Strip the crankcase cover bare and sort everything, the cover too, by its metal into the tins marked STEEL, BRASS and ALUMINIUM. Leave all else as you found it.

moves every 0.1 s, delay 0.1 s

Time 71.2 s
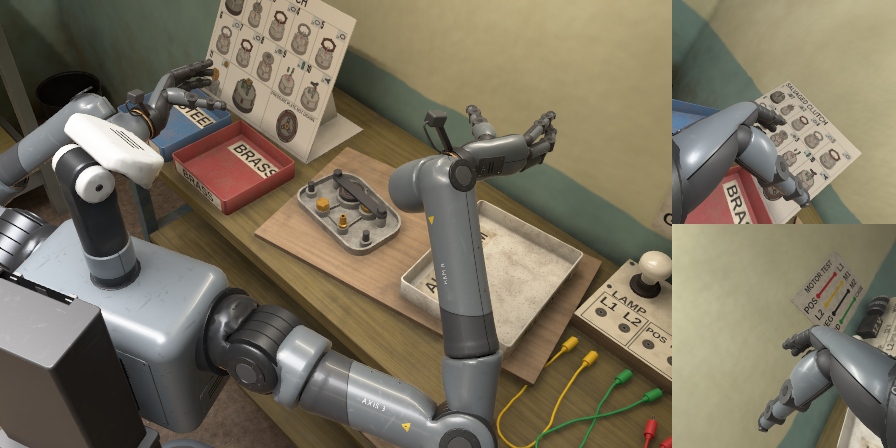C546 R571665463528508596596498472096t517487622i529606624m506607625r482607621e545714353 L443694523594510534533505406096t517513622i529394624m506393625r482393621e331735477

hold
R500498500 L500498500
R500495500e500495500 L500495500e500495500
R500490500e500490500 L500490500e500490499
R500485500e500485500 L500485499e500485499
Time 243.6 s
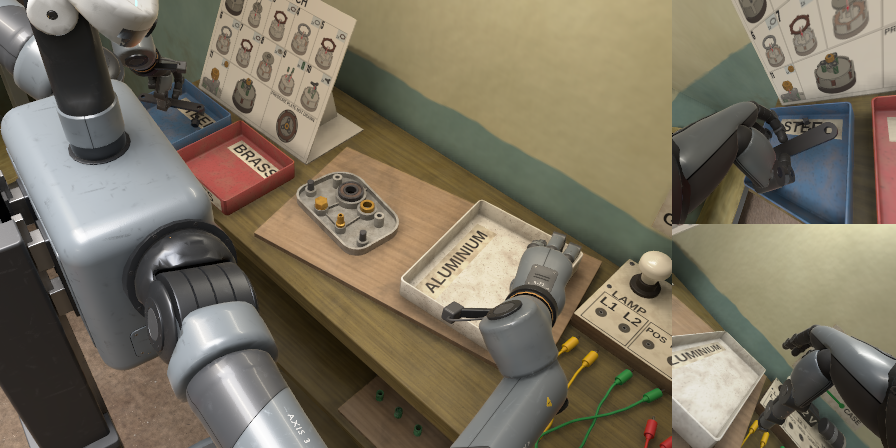C546 R577696406532585543537448577096t517487622i529606623m506607625r482607621e507657294 L412727553498600495491495401007t517471608i525439609m506455563r486458556e356623489

L500528501
L501521499
L500514499
L500509499
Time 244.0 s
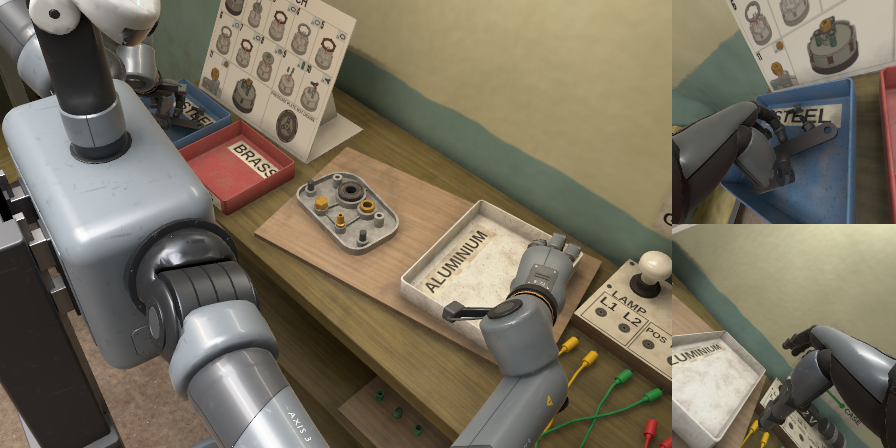C546 R577696406532585542537448577096t517487622i529606623m506607625r482607621e507657294 L411741554498600495491495401007t517471608i525439609m506455563r486458556e363625499

L500506500
L501503500
hold
hold
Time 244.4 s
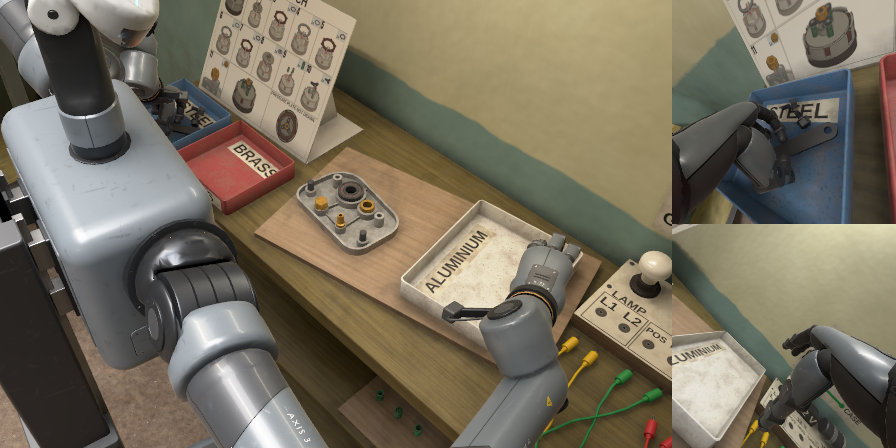C546 R577696406532585542537448577096t517487622i529606623m506607625r482607621e507657294 L411744554498600495491495401007t517471608i525439609m506455563r486458556e364626500

hold
L500500500t501494497i499506497
Lt499500500i500501500
Lt500501500i500499500
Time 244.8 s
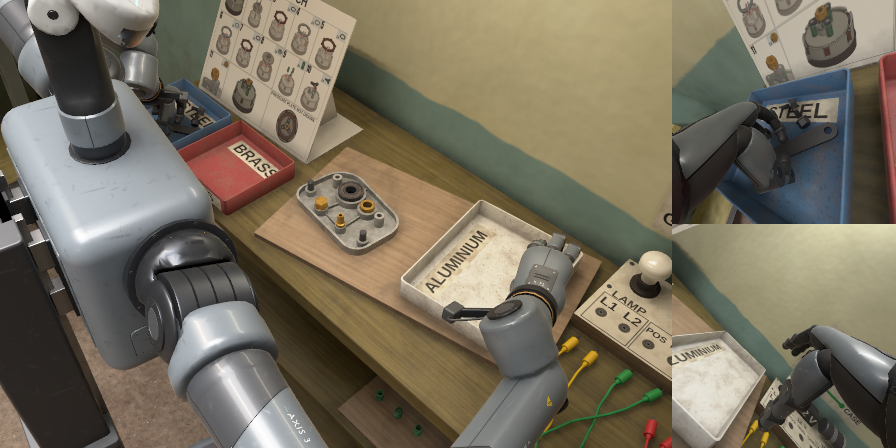C546 R577696406532585543537448577096t517487622i529606623m506607625r482607621e507657294 L411744554498600495491495401008t517471608i525439609m506455563r486458556e364626500

Lt500502500i500498500
Lt500503500i500496500m500500501r500500501
Lt501505500i501493500m500501505r500501505
Lt501503500m500500506r500502506
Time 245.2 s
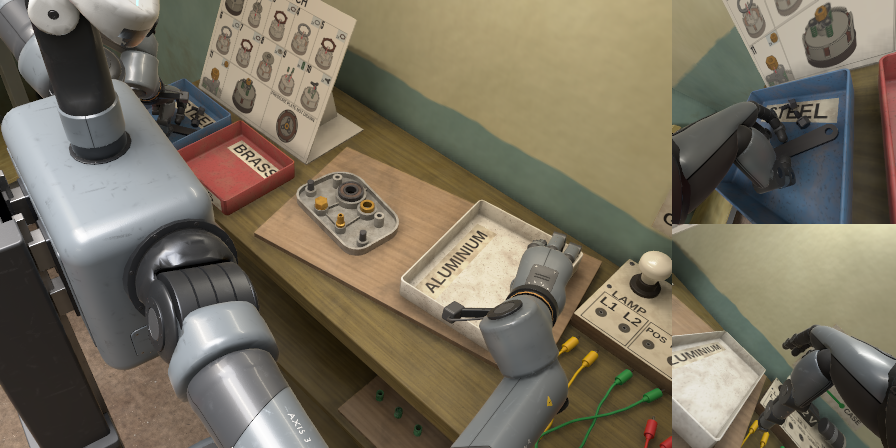C546 R577696406532585543537448577096t517487622i529606623m506607625r482607621e507657294 L411743554498600495491495401013t517474608i526435609m506455565r487458558e364626500

Li500497500m500500506r500502506
Lm500500506r500501505
Lm500501505r500500504
L499496500m500501504
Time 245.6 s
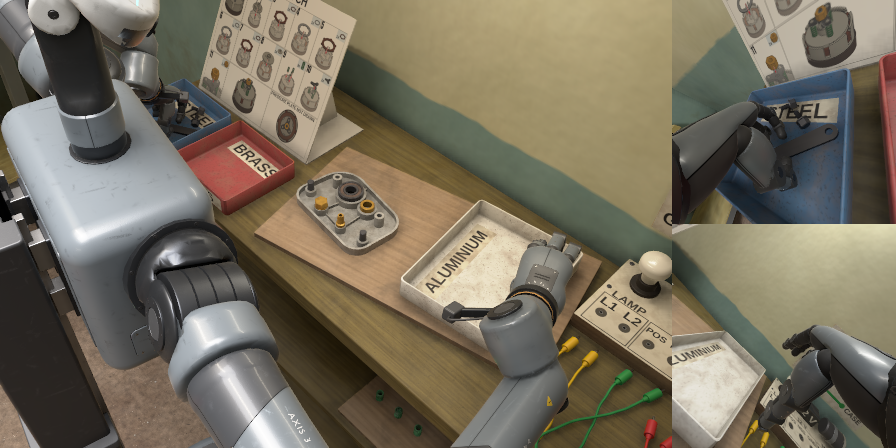C546 R577696406532585543537448577096t517487622i529606623m506607625r482607621e507657294 L411744554498600495491495401015t518476608i526432609m506456572r487460565e364626500

L499490500
L500482499m500500501
L500476499
L500470500
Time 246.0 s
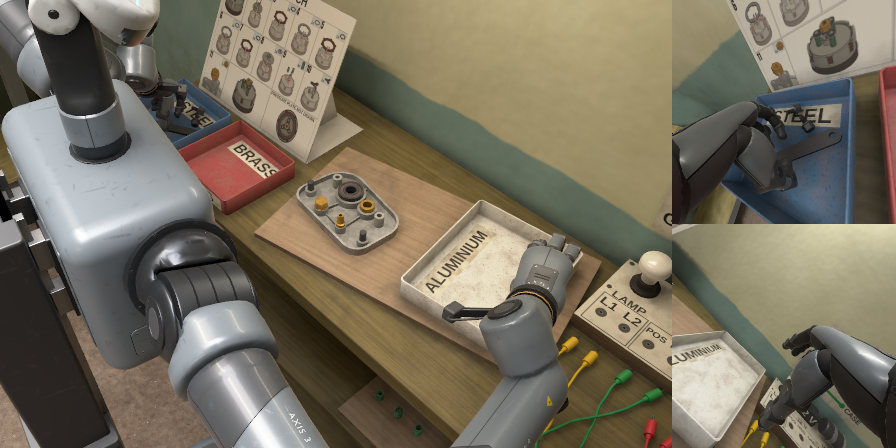C546 R577696406532585543537448577096t517487622i529606623m506607625r482607621e507657294 L411736554498600495491495401015t518476608i526432609m506456575r487460566e360624495

L500464500
L500464499e486495475
L500468500
L500478500
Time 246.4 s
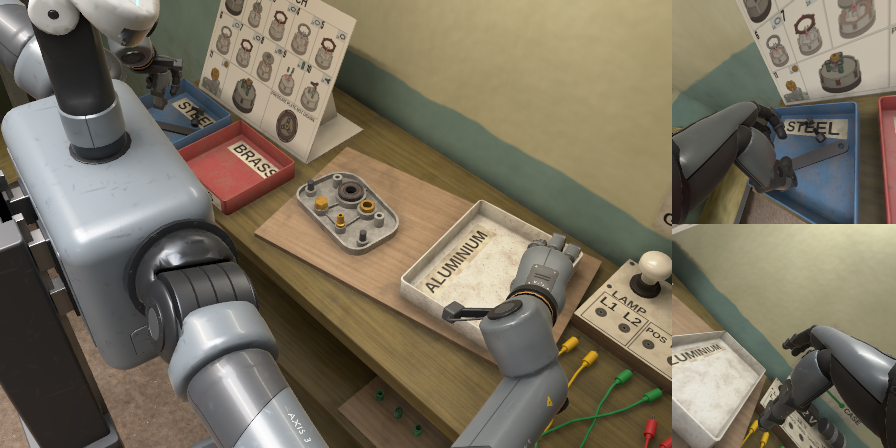C546 R577696406532585543537448577096t517487622i529606623m506607625r482607621e507657294 L411721554498600496491496400015t518476608i526432609m506456575r487460566e354621485

L500491500
hold
hold
hold
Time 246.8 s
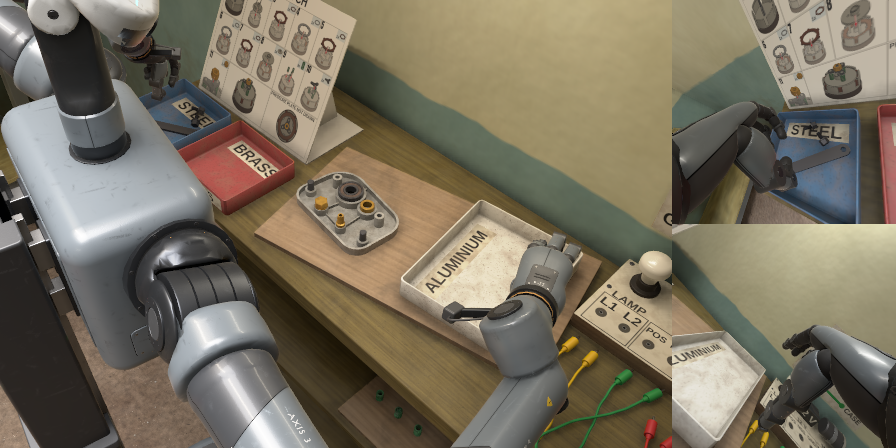C546 R577696406532585543537448577096t517487622i529606623m506607625r482607621e507657294 L411718554498600495491495401015t518476608i526432609m506456575r487460566e354620484

hold
hold
Lt500502503i500496505m500500504
Lt499512512i501484514m500498521
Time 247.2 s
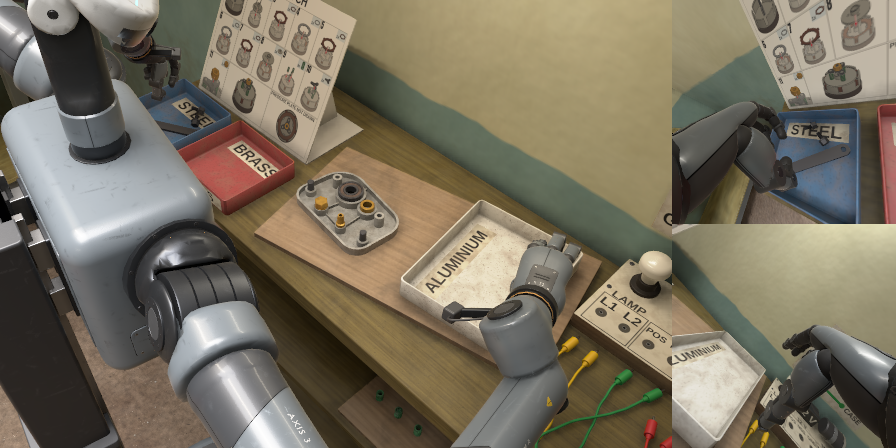C546 R577696406532585543537448577096t517487622i529606623m506607625r482607621e507657294 L411719554498600495491495401016t518476609i526431611m506457576r487460566e354620484

Lt499526515i502471514m500477541
Lt500529511i502472508m500444543
Lt501523502i502480500m500447526
Lm500461506
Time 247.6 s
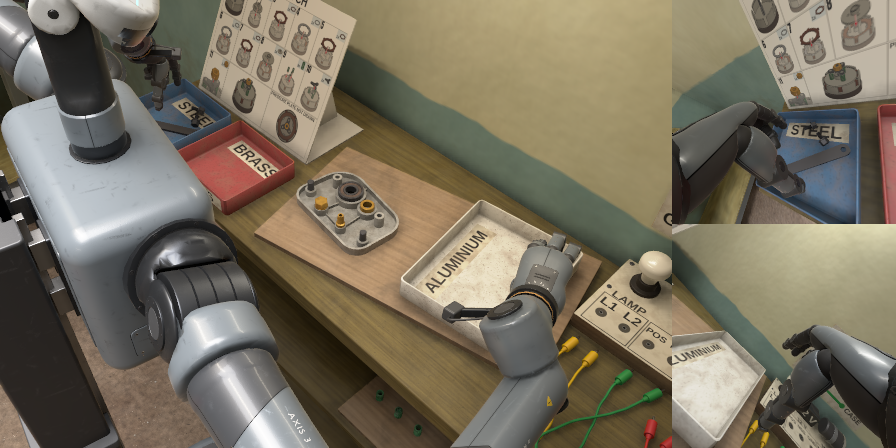C546 R577696406532585543537448577096t517487622i529606623m506607625r482607621e507657294 L411719554498600495491495401087t517507624i529397624m506410625r487460566e354620484

Lt500506498m500483499
hold
hold
hold
hold
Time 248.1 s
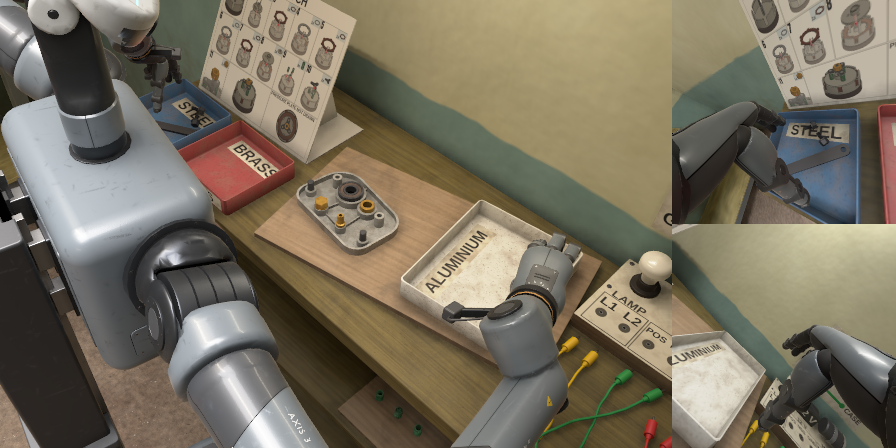C546 R577696406532585543537448577096t517487622i529606623m506607625r482607621e507657294 L411719554498600495491495401096t517513622i529395624m506393624r487460566e354620484

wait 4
L505499496t500490502i500503501m500503500
L510499492t500485502i499508501m500509500
L515499489t500483501i499511500m500513500
L519499486t500487500i499509499m500513500
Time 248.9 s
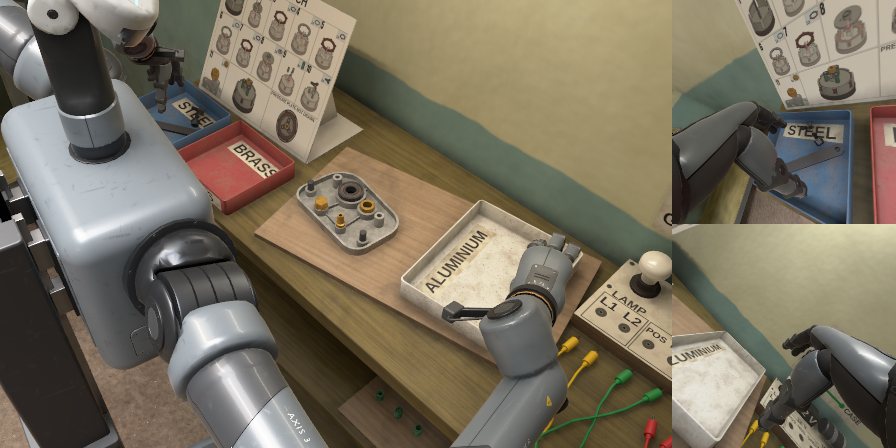C546 R577696406532585543537448577096t517487622i529606623m506607625r482607621e507657294 L413718552498600495491495401084t517501624i528402626m506400624r487460566e354620484

L526499481t500488500i500505498m500512500
L533500475t500489500i499506499m500512500e505505513
L539499470t500489500i499511500m500512500e508507518
L544498467500501500500t500494500i499513500m500512500e514506525
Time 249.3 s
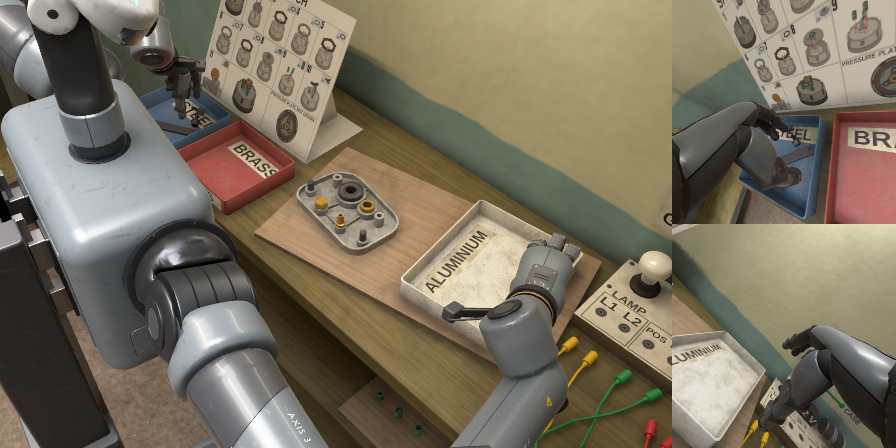C546 R577696406532585542537448577096t517487622i529606623m506607625r482607621e507657294 L428718540498600495491495401052t517484623i527414625m506418624r487460566e357622490

L545499466500505500500i499512500m500505500e519505528
L545499466500511499500t500498500i500505500m500505500e520504526
L546499465500519499500t500502500i500499500m500501500e520504524
L545499465501525499500t500496500i500502500m500504500r500500499
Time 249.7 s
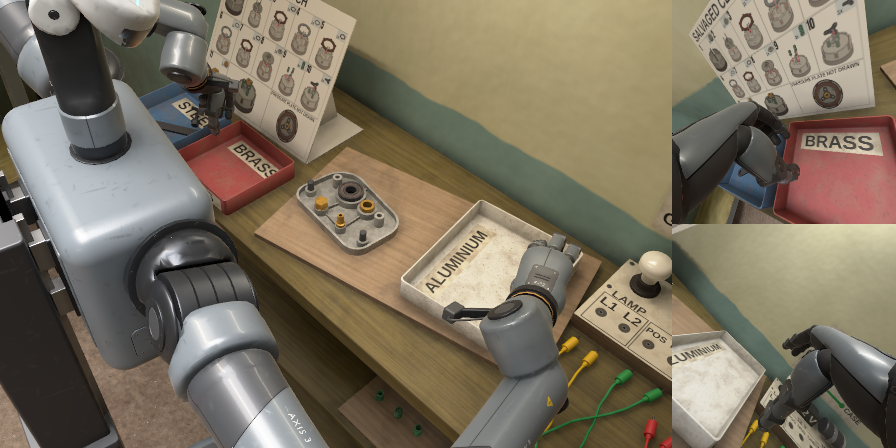C546 R577696406532585542537448577096t517487622i529606623m506607625r482607621e507657294 L446718526498600495479495402040t517481624i526425625m506425624r487460566e363623499

L545499464501530498500t500499500m500501500r500500501
L545499464500532498500t500495500m500502500r500501500
L544499465500533498500t499500500m500499500r500500501
L545500465501534498500
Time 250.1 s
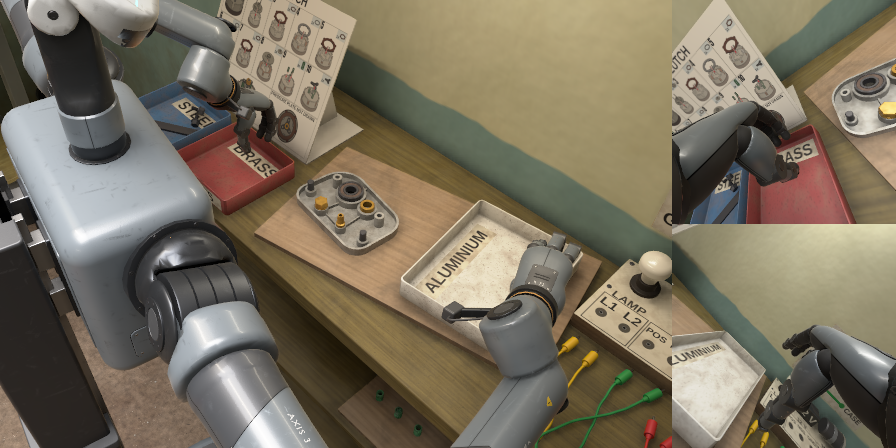C546 R577696406532585543537448577096t517487622i529606623m506607625r482607621e507657294 L466717510498600497438497422036t517479624i526426625m506427624r487460567e374625508

L545500465501534499500m500499500
L544499466500532499500t500501500e539503519
L542499469500527499500
L538501472501522499500
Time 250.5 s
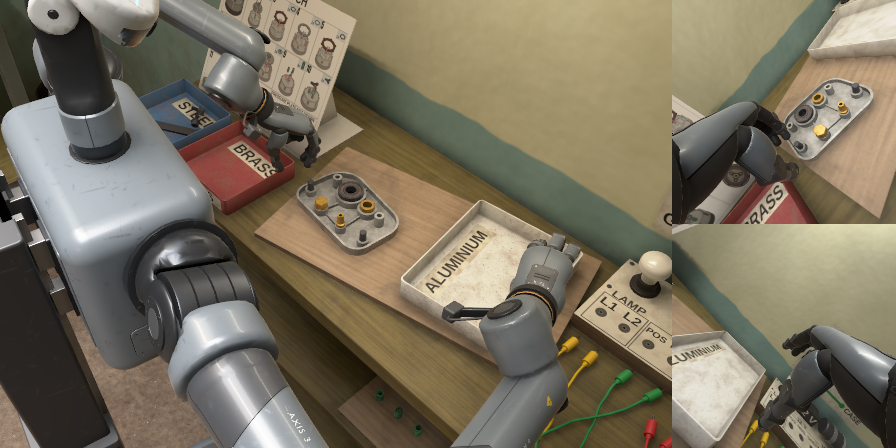C546 R577696406532585542537448577096t517487622i529606623m506607625r482607621e507656294 L488717493499600500407499464037t516480624i526427625m506426624r487460567e394627519

L529508478500516499500
L519513486500511499500
L508517493500506499500
L502517499
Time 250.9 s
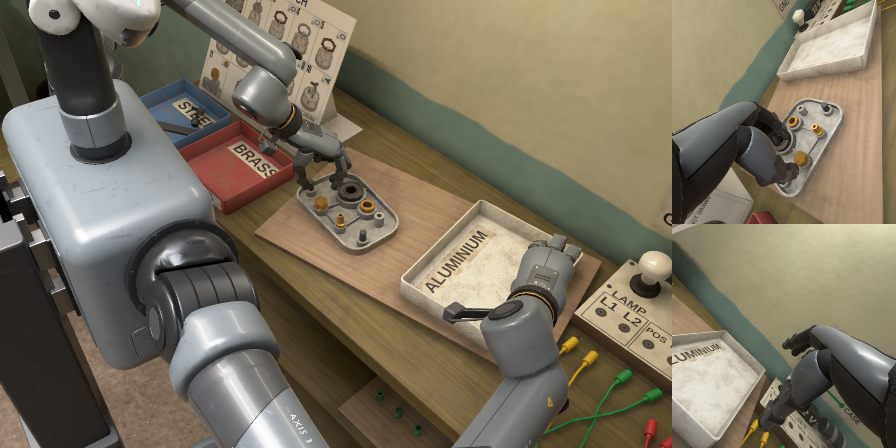C546 R578696406532585542537448577096t517487622i529606623m506607625r482607621e507657294 L497722486499600501402500482038t516480624i526427625m506426624r487460567e407631522

L500510500
hold
L500500500
hold
